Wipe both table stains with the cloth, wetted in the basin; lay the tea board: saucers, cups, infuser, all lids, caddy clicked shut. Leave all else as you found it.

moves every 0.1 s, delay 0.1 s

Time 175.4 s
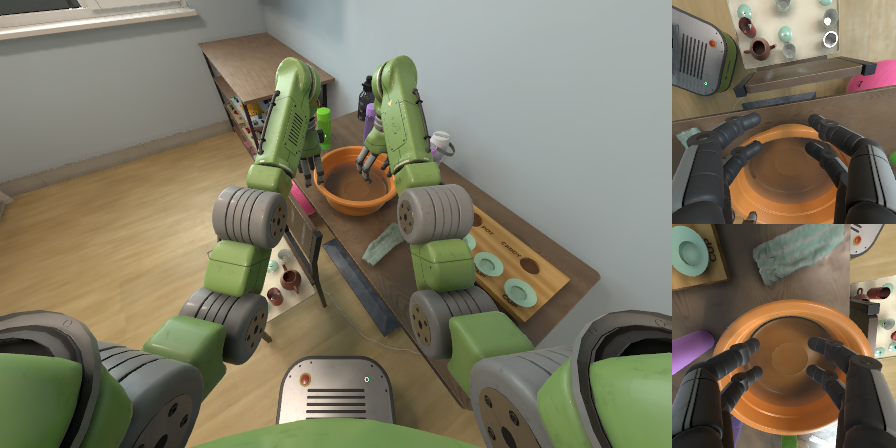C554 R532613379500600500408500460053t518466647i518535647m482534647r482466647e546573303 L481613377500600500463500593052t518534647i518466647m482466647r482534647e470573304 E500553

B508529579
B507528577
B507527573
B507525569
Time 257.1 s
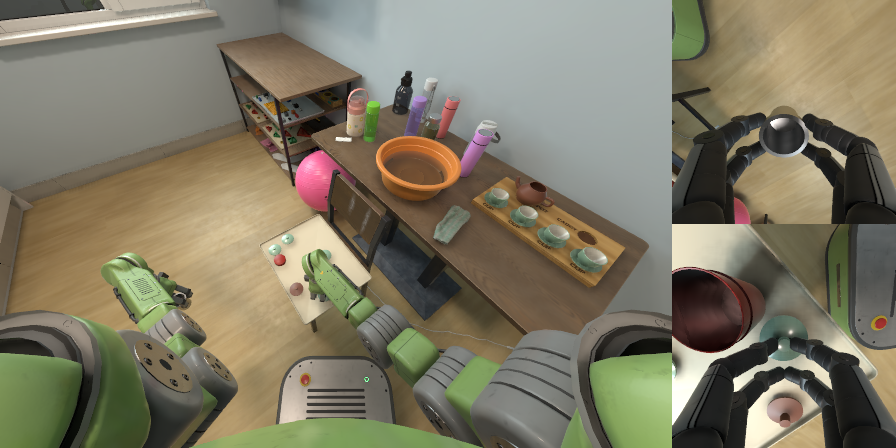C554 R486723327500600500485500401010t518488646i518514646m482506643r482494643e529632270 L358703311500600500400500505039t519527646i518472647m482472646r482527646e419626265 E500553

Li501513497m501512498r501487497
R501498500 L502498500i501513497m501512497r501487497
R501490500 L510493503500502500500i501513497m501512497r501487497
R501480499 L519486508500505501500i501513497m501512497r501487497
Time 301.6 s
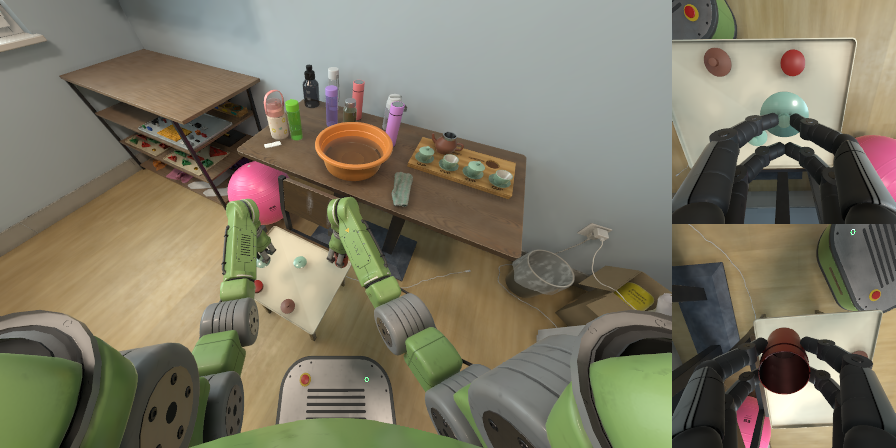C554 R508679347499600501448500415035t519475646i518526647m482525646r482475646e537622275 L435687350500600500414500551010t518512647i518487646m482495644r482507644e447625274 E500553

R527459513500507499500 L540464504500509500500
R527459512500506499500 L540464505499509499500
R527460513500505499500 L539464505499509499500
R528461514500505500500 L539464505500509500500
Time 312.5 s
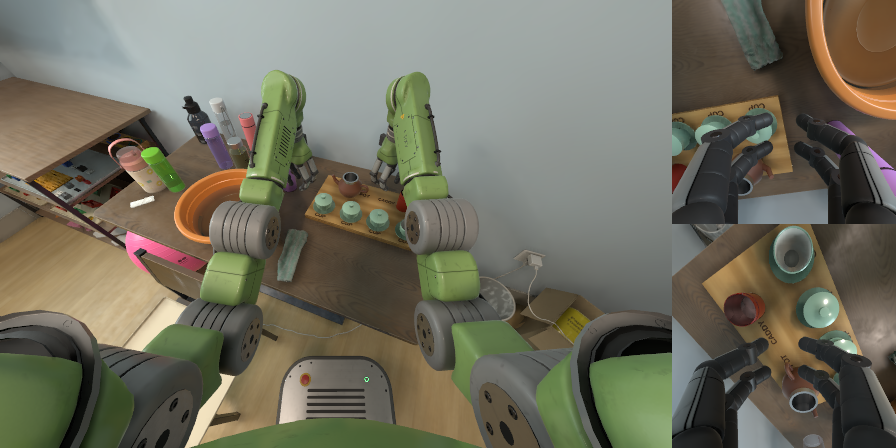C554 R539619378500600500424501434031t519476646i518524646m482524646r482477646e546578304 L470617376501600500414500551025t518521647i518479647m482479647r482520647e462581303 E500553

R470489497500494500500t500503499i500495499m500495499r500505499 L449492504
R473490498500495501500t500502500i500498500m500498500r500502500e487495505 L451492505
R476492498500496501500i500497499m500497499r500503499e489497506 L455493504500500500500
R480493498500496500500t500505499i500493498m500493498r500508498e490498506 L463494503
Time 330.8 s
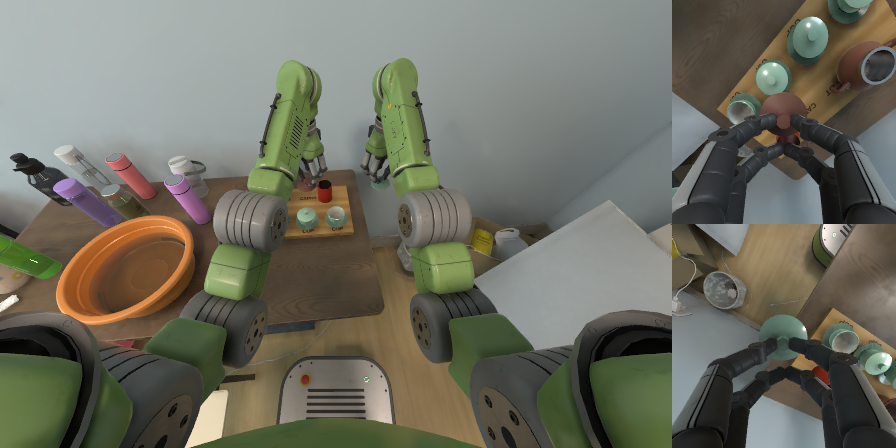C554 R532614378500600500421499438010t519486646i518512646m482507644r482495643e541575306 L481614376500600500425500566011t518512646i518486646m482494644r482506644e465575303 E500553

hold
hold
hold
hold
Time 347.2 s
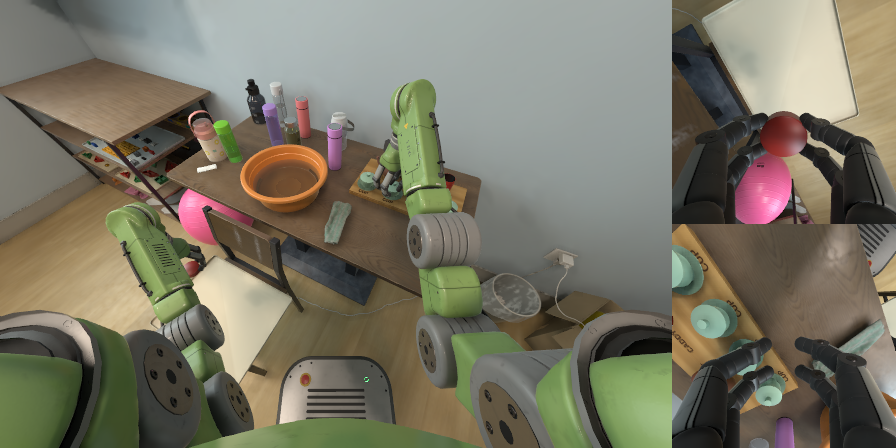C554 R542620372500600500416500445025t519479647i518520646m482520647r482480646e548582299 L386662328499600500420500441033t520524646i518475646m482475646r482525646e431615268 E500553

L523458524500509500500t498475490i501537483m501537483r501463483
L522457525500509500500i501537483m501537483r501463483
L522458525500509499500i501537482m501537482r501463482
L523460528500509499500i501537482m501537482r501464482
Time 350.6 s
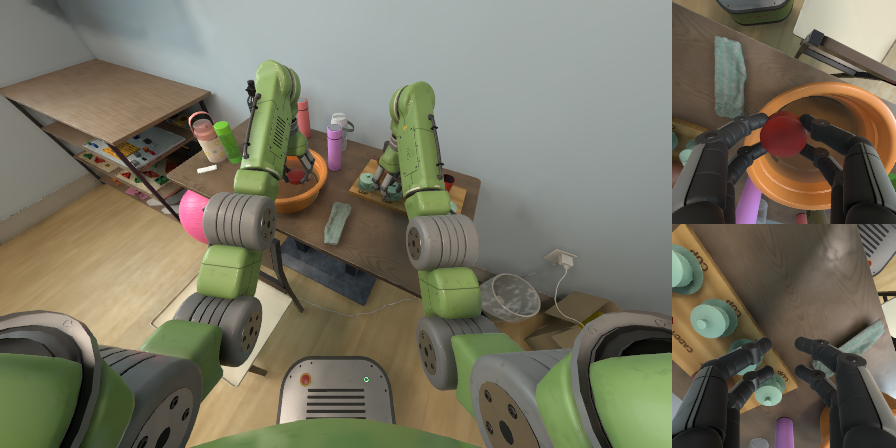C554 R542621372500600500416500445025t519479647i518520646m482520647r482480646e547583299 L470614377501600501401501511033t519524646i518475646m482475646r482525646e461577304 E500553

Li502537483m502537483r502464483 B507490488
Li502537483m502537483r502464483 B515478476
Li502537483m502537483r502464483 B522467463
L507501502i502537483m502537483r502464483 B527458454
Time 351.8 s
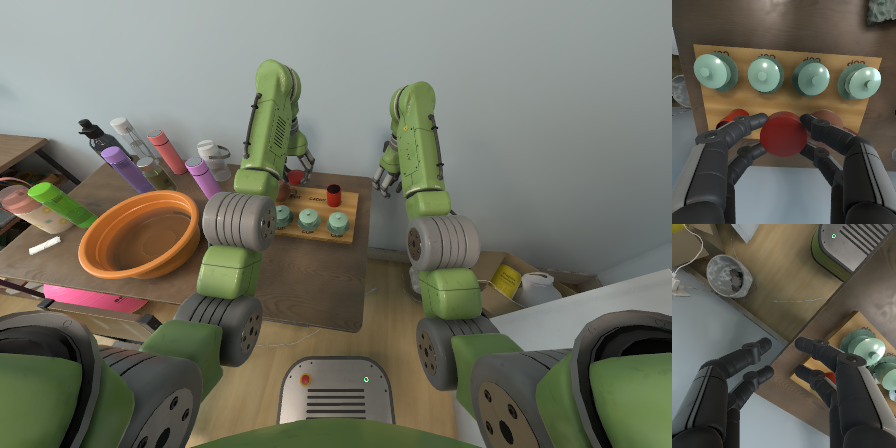C554 R541622371499600500416499445025t519479647i518520646m482520647r482480646e546583297 L470614377499600500401499511033t519524646i518475646m482475646r482525646e459576303 E500553

Li502537483m502537483r502464483
Li502537483m502537483r502464483
Li502537482m502537482r502464483
Li502537482m502537482r502464483
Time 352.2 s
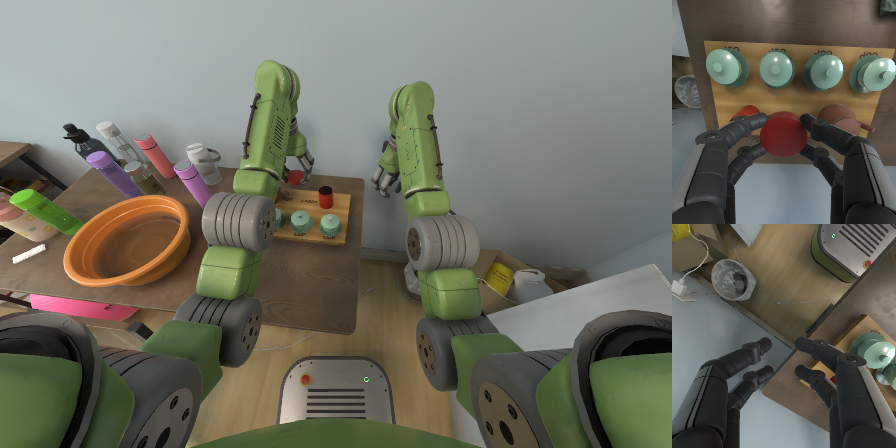C554 R542621372500600500416500445025t519479647i518520646m482520647r482480646e548583299 L470614377500600501401500511033t519524646i518475646m482475646r482525646e461576305 E500553

L504500501500500500500i502537483m502537483r502464483
Li502537483m502537483r502464483
Li502537483m502537483r502464483
Li502537482m502537482r502464483
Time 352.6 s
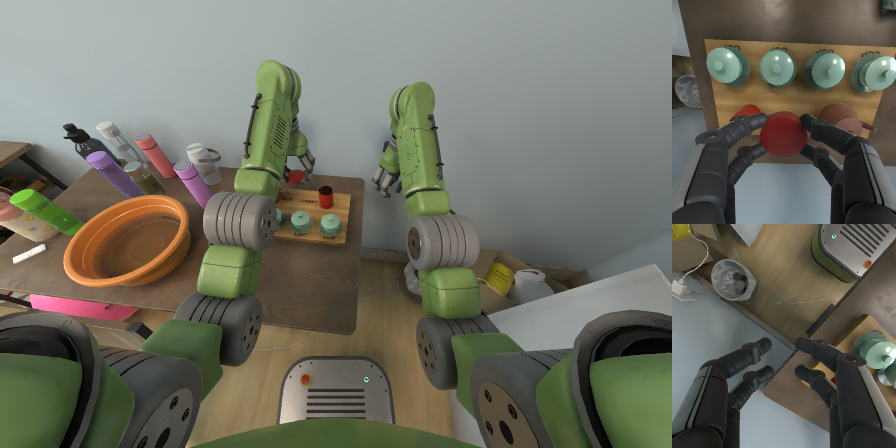C554 R542621372500600500416500445025t519479647i518520646m482520647r482480646e547583298 L470614377500600500401500511033t519524646i518475646m482475646r482525646e461576304 E500553

Li502537482m502537482r502464483
Li502537482m502537483r502464483
L504502500500501500500i502537482m502537483r502464483
L512506502500502500500i502537482m502537482r502464482
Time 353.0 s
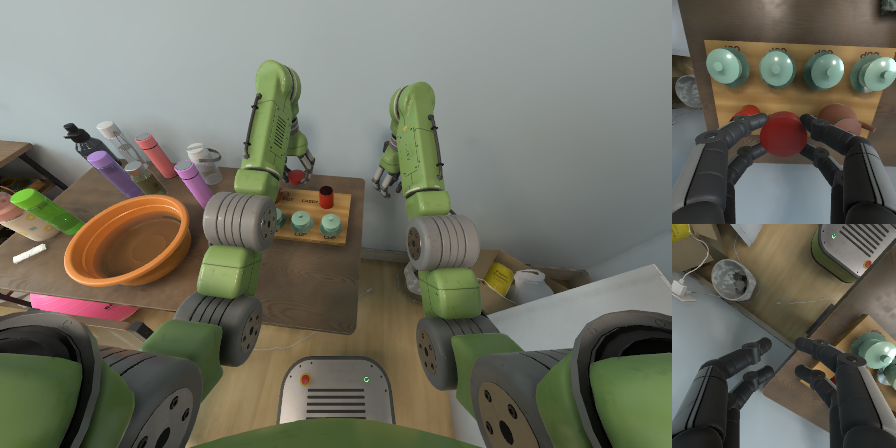C554 R542621372500600500416500445025t519479647i518520646m482520647r482480646e547583299 L471614378500600501401500511033t519524646i518475646m482475646r482525646e461576305 E500553

L521511505500503500500i502537482m502537482r502464483
L529515507500505500500i502537482m502537483r502464483
L532518508500505500500i502537482m502537483r502464483
L532518508501505500500i502537482m502537482r502464482
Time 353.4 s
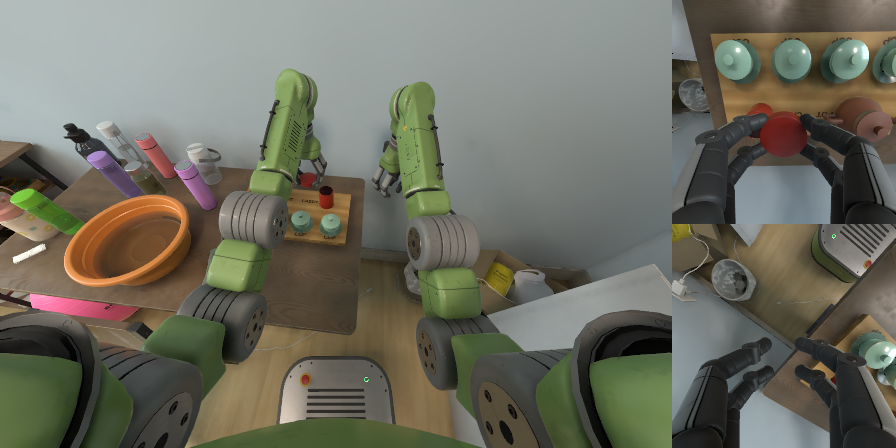C554 R542621372500600500416500445025t519479647i518520646m482520647r482480646e547583299 L481620381500600500401500516033t519524646i518475646m482475646r482525646e465579307 E500553

L528517506501505500500i502537482m502537482r502464483
L521515504501504500500i502537482m502537482r502464483
L512510502i502537482m503537482r503464482
L504504500501501499500i503537482m503537482r503464482
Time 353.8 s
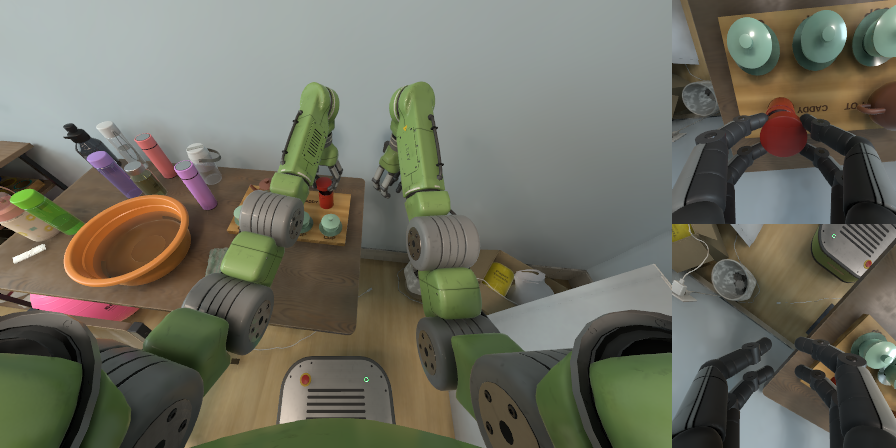C554 R542621372500600500416500445025t519479647i518520646m482520647r482480646e547583298 L492628384499600500403499523033t519524646i518475646m482475646r482525646e472583311 E500553

Li503537482m503537482r503464482
L499499498i503537482m503537482r503464483
Li503537482m503537482r503464483
L499501497504500499500i503537482m503537482r503464483
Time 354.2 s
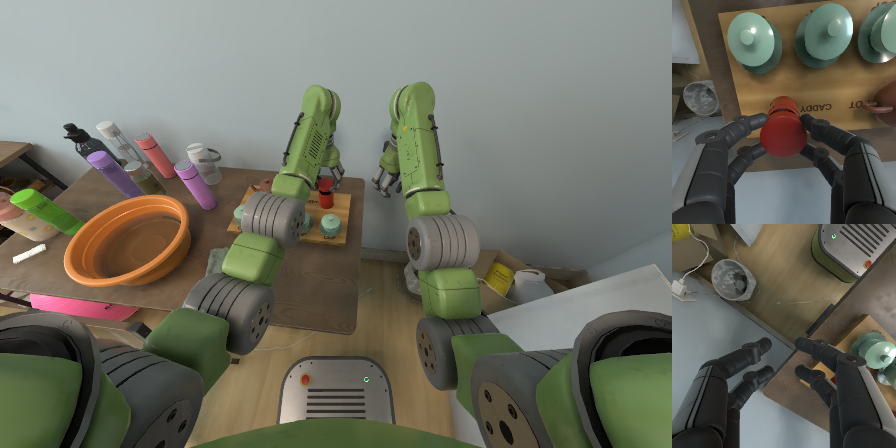C554 R542621372500600500416500445025t519479647i518520646m482520647r482480646e547583299 L492628384500600500403500523033t519524646i518475646m482475646r482525646e472584311 E500553

L499504495510500497500i503537482m503537482r503464483
L498506493513500497500i503537482m503537482r503464483
L498506494512500497500i503537482m503537482r503464483
L499507496508500498500i503537482m503537482r503464483
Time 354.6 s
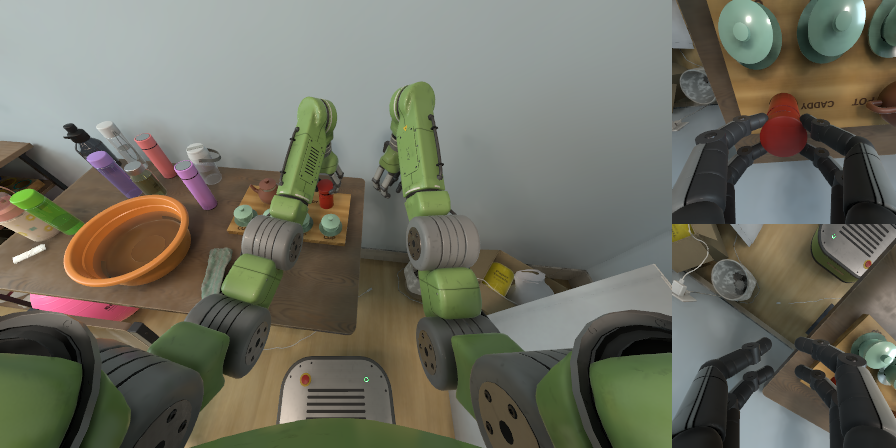C554 R542621372500600500416500445025t519479647i518520646m482520647r482480646e547583299 L492630383504599515403500523033t519524646i518475646m482475646r482525646e471594305 E500553

L499508498504500499500i503537482m503537482r503464483
L500506500i503537482m503537482r503464483
L501502502i503537482m503537482r503464483
L501500503498500501500i503537482m503537482r503464483
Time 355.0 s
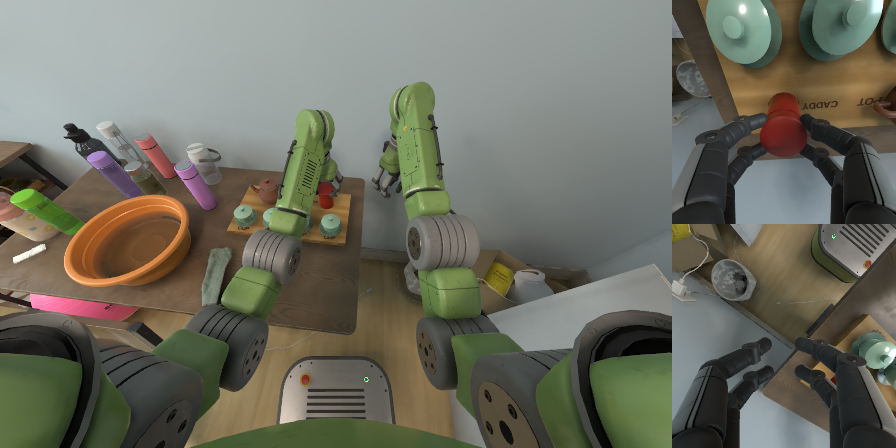C554 R542621372500600500416500445025t519479647i518520646m482520647r482480646e547583299 L492633383505598520403500523033t519524646i518475646m482475646r482525646e470601301 E500553

L500499502497500501500i503537482m503537482r503464483
L500500501496500501500i503537482m503537482r503464483
L500501501494500501500i503537482m503537482r503464483
L500500501494500502500i503537482m503537482r503464483
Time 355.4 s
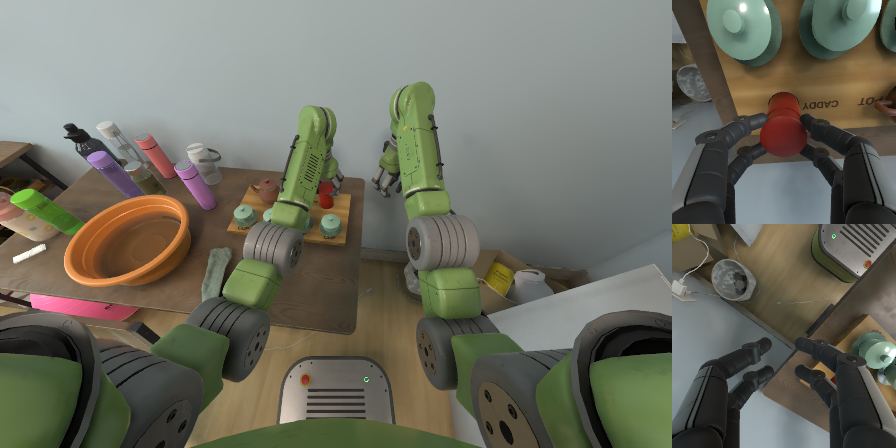C554 R542621372500600500416500445025t519479647i518520646m482520647r482480646e547583299 L492633384504599515403500523033t519524646i518475646m482475646r482525646e470598304 E500553

L500500500494500502500i503537482m503537482r503464483
L500500499494500501500i503537482m503537482r503464483
L499501499495500501500i503537482m503537482r503464483
L499501499496500501500i503537482m503537482r503464483
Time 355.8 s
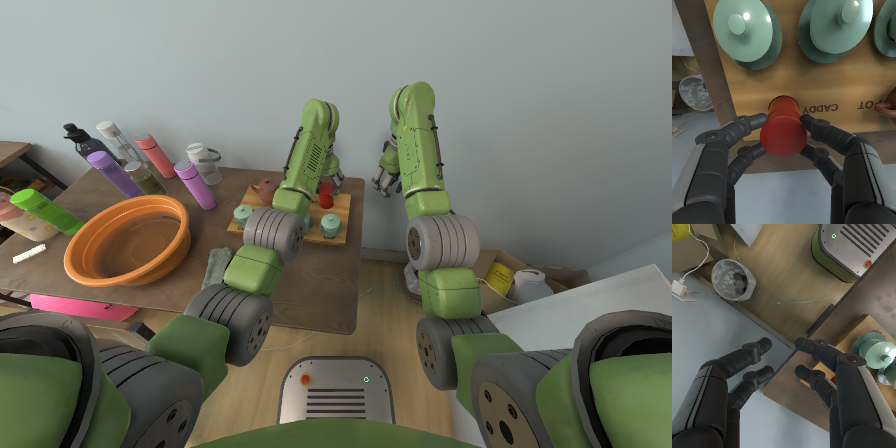C554 R542621372500600500416500445025t519479647i518520646m482520647r482480646e547583299 L492634384501600504403500523033t519524646i518475646m482475646r482525646e472590309 E500553

L500501498496500501500i503537482m503537482r503464483
L500500498497500501500i503537482m503537482r503464483
Li503537482m503537482r503464483
L499499498i503537482m503537482r503464483
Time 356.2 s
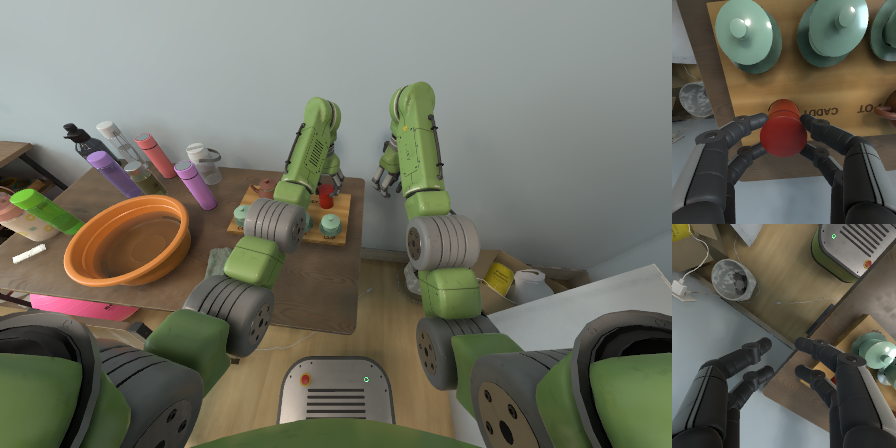C554 R542621372500600500416500445025t519479647i518520646m482520647r482480646e547583298 L492634384500600500403500523033t519524646i518475646m482475646r482525646e472587311 E500553

Li503537482m503537482r503464483
Li503537482m503537482r503464483
Li503537482m503537482r503464483
L500501499i503537482m503537482r503464483
L500505499i503537482m503537482r503464483
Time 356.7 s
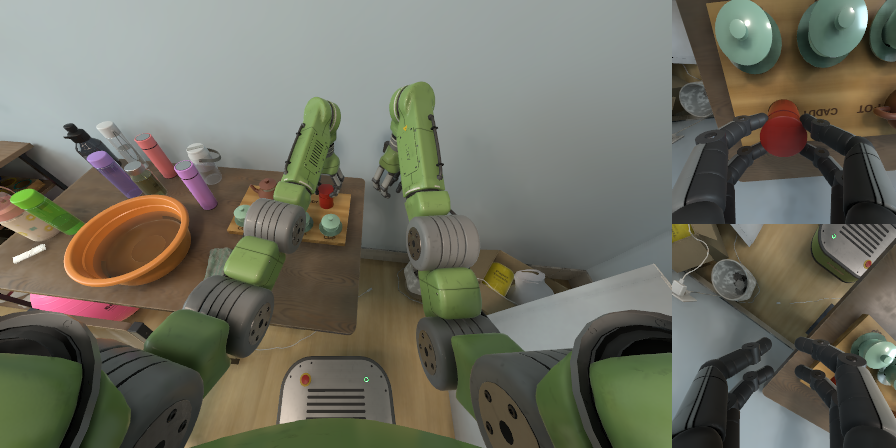C554 R542621372500600500416500445025t519479647i518520646m482520647r482480646e547583299 L492635384500600500403500523033t519524646i518475646m482475646r482525646e472588310 E500553

L499508499i503537482m503537482r503464483
L499509498i503537482m503537482r503464483
L499511498i503537482m503537482r503464482
L499514498499500500500i503537483m503537483r503464483
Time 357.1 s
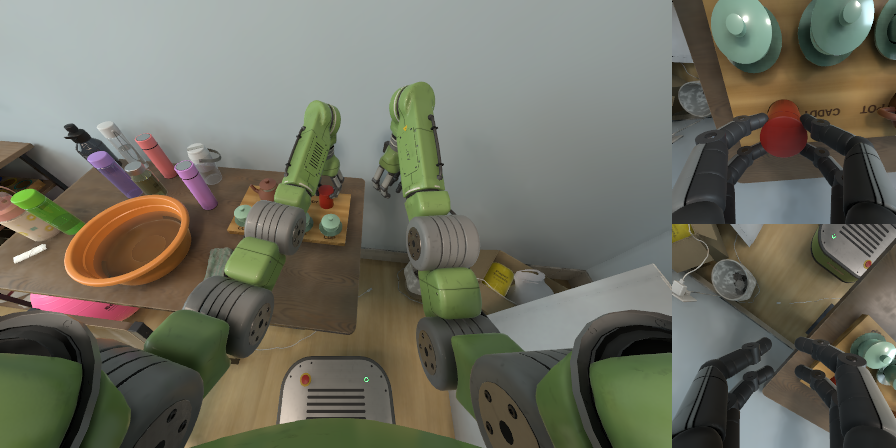C554 R542621372500600500416500445025t519479647i518520646m482520647r482480646e547583299 L492636385500600501403500523033t519524646i518475645m482475645r482525646e472589311 E500553

L499516498i503537483m503536483r503464483
hold
L499512498
L499507498
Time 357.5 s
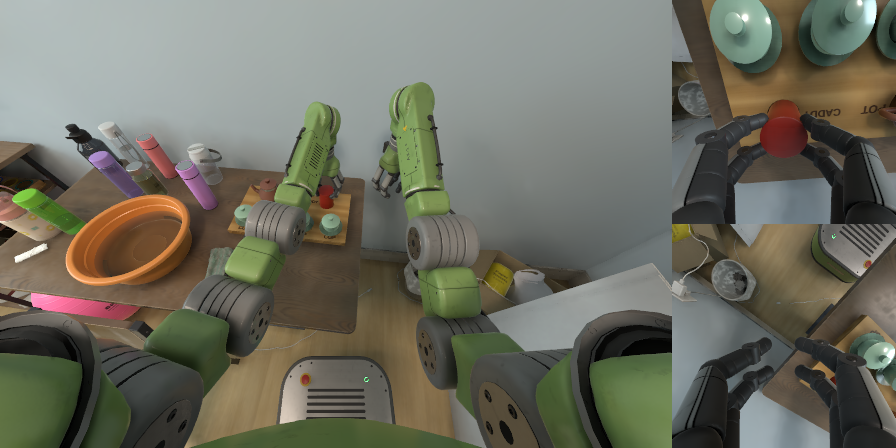C554 R542621373500600500416500445025t519479647i518520646m482520647r482480646e547583300 L492637385500600501403500523033t519524646i518475645m482475645r482525646e472590312 E500553

L499501498
L499496498
L499494498t500474489
hold
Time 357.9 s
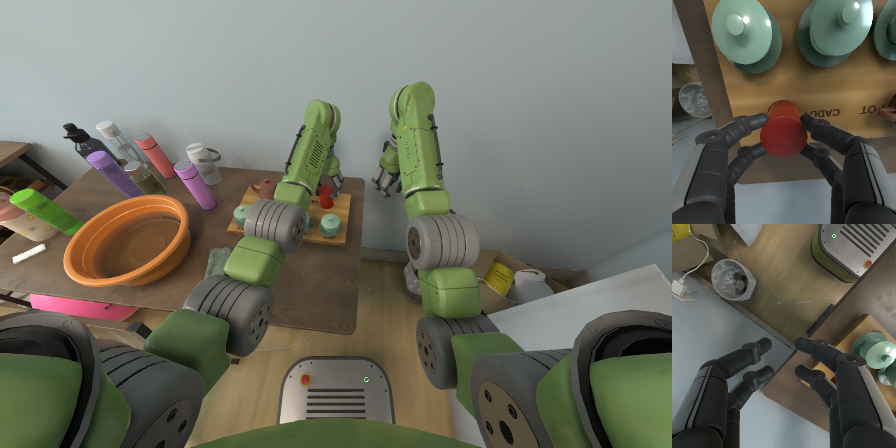C554 R542621372500600500416500445025t519479647i518520646m482520647r482480646e547583298 L492635384500600500403500523033t519524646i518475646m482475646r482525646e472588310 E500553

hold
hold
hold
hold
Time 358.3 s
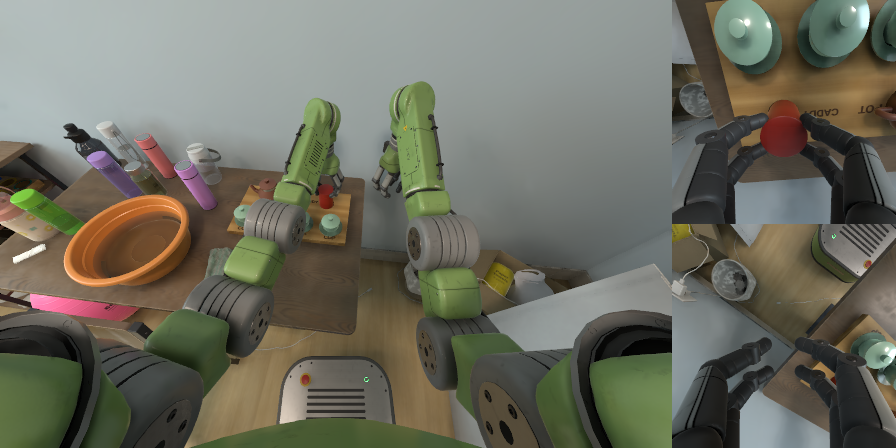C554 R542621372500600500416500445025t519479647i518520646m482520647r482480646e547583299 L492635384500600500403500523033t520524646i518475646m482475646r482525646e472588311 E500553

L500502499
L501504499t499480493i500529489m500528489r500471489
Lt500493498i500510497m500510497r500490497
Lt500501500i500499500m500499500r500501500
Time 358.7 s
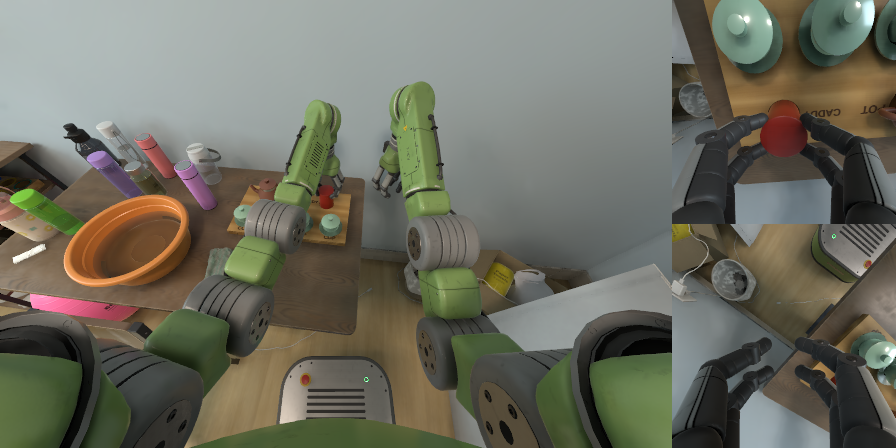C554 R542621372500600500416500445025t519479647i518520646m482520647r482480646e547583299 L492636384500600500403500523035t520525646i518474646m482474646r482526646e472589311 E500553

Lt500501500
Lt500501500i500499500m500499500r500501500
Lt500502500i500499500m500499500r500501500
Lt500505500i500495500m500495500r500505500
Lt499508500i500492500m500492500r500508500
Lt499506500r500506500
Li500497500m500497500
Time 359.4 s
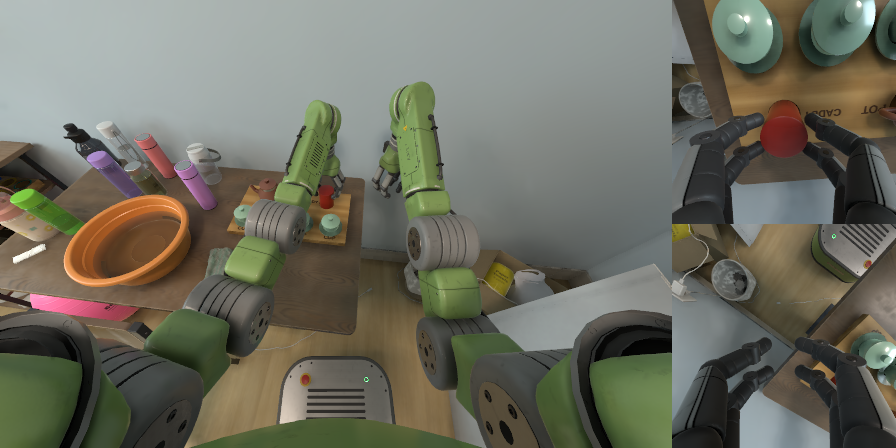C554 R542621372500600500416500445025t519479647i518520646m482520647r482480646e547583299 L492636384500600500403500523050t519533646i518467646m482467646r482533646e472589311 E500553

hold
hold
L498490499
L497480500t500503501i500497501m500497501r500503501
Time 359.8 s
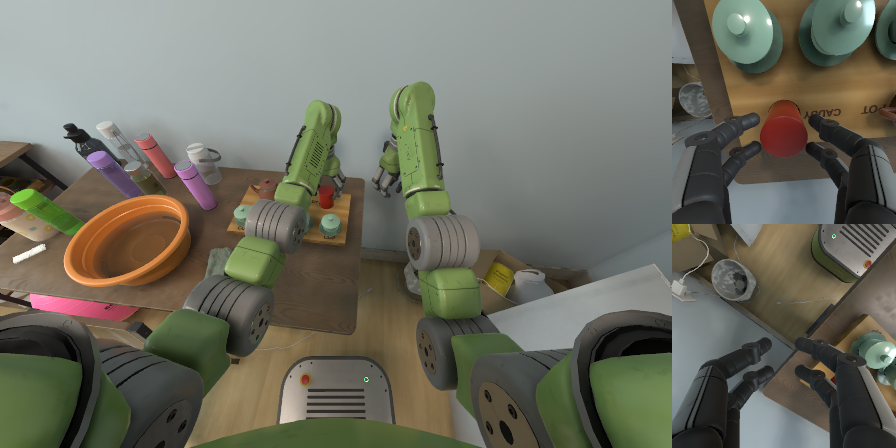C554 R542621372500600500416500445025t519479647i518520646m482520647r482480646e547583299 L492636384500600500403500523053t519534646i518465646m482465646r482535646e472589311 E500553

L491471502500498500500t500509501i500491501m500491501r500509501
L484466505500496500500t500514500i500486500m500486500r500514500
L478463508500495500500t500512500i500487500m500487500r500513500
L473462510500495500500m500492500
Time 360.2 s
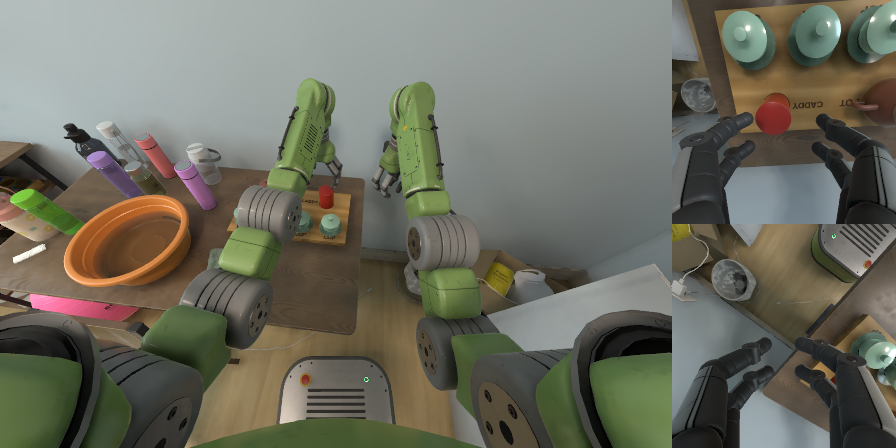C554 R542621372500600500416500445025t519479647i518520646m482520647r482480646e547583299 L486621387500600500402500519079t519547647i518453647m482453647r482547647e469578314 E500553

L471464511500495500500
L472467511500495500500
L477474508500495500500
L484481505
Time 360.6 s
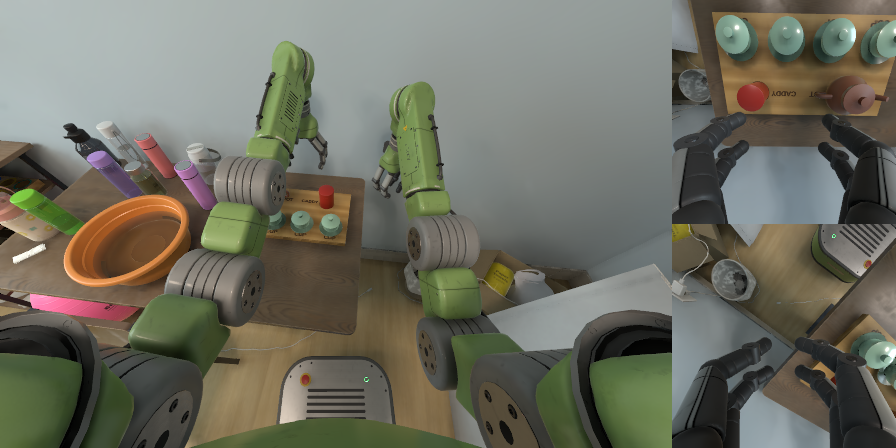C554 R542621372500600500416500445025t519479647i518520646m482520647r482480646e547583298 L476608392500600500401500512085t519550647i518449647m482450647r482550647e465567317 E500553

L491490501
L497496499500499500500
hold
hold
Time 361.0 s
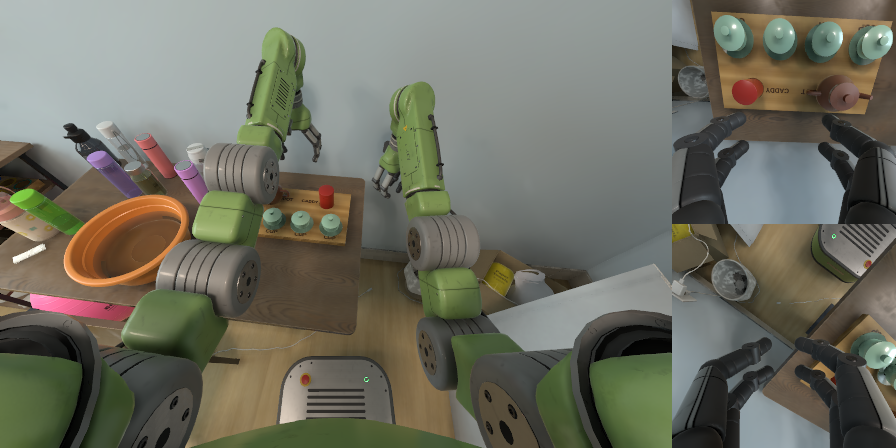C554 R542621372500600500416500445025t519479647i518520646m482520647r482480646e547583298 L472605393500600499400500509085t519550647i518449647m482450647r482550647e463562319 E500553

hold
hold
hold
L500499497
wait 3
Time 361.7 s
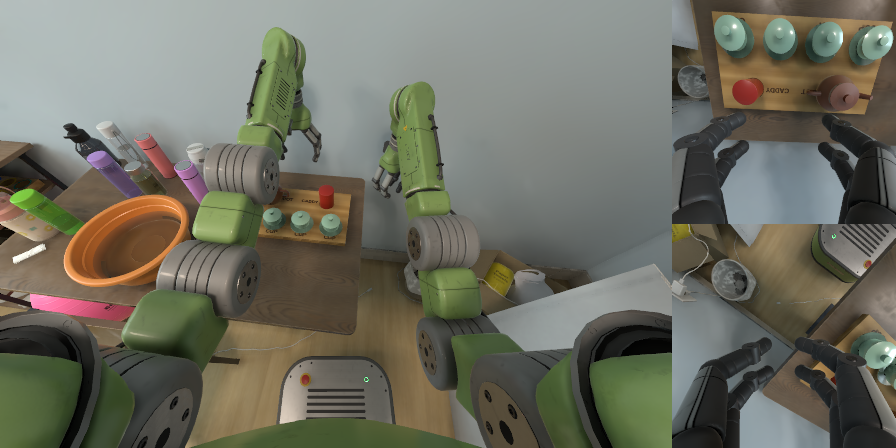C554 R542621372500600500416500445025t519479647i518520646m482520647r482480646e547583298 L473605393500600500400500509085t519550647i518449647m482450647r482550647e463562318 E500553

hold
hold
hold
hold
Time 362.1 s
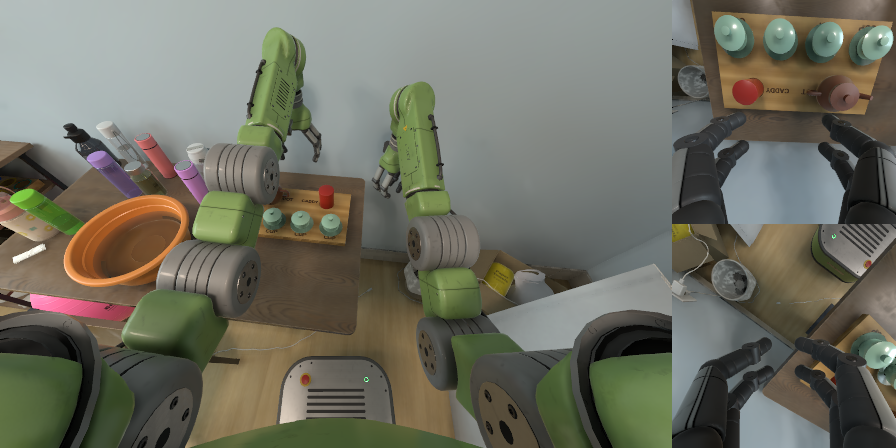C554 R542621372500600500416500445025t519479647i518520646m482520647r482480646e547583298 L473605393500600500400500509085t519550647i518449647m482450647r482550647e463562318 E500553

hold
hold
hold
hold
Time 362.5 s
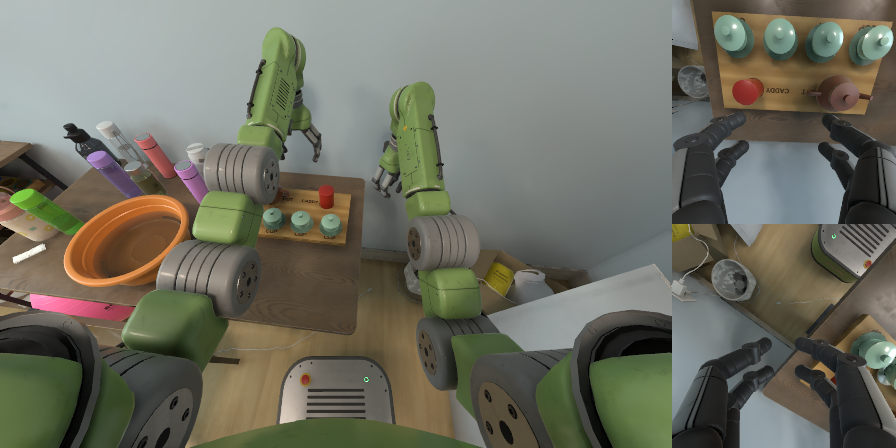C554 R542621372500600500416500445025t519479647i518520646m482520647r482480646e547583298 L473605393500600500400500509085t519550647i518449647m482450647r482550647e463562318 E500553

done
